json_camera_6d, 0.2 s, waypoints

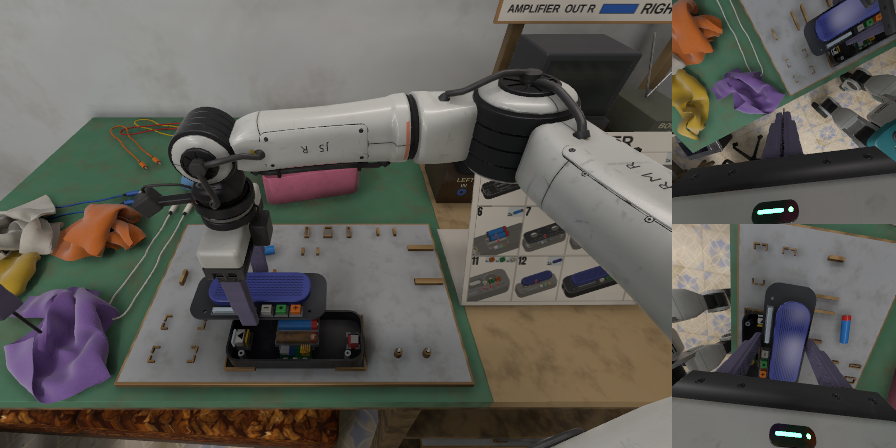R -127 105 511, 1 72 70, 0 -70 72, 83. L -353 82 340, 0 70 71, 94 24 -24, 2. Base. Head -19 45. Camera 524, 0 -71 -71
{"right": {"position": [-0.127, 0.105, 0.511], "rotation": [-1.000, 0.005, 0.010, 0.004, -0.699, 0.715], "gripper": 0.083}, "left": {"position": [-0.353, 0.082, 0.340], "rotation": [0.343, -0.668, 0.660, 0.939, 0.243, -0.243], "gripper": 0.002}, "base": [0.000, 0.000, 0.000], "head": [-0.339, 0.787]}

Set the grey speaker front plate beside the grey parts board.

{"right": {"position": [-0.167, 0.084, 0.532], "rotation": [-1.000, 0.003, 0.005, 0.001, -0.708, 0.706], "gripper": 0.073}, "left": {"position": [-0.353, 0.083, 0.339], "rotation": [0.341, -0.669, 0.660, 0.940, 0.239, -0.243], "gripper": 0.000}, "base": [0.000, 0.000, -0.001], "head": [-0.339, 0.787]}
